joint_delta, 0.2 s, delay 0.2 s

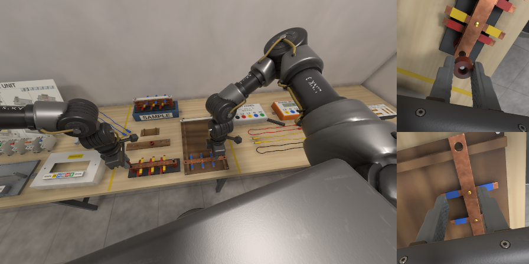R joints 98 24 -127 127 -57 -13 -73, 386 -197 60, 0 0 -100, -98 19 0, 38. L joints 100 27 -120 117 -63 -3 87, 450 199 95, -1 0 -100, -100 0 1, 22. Torso joints 806. Base. Camera 121 -24 643, 57 -19 -80, -32 -95 0

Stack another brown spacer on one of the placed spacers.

R500500500501500500500500 L461495491475514469481479 B500500500
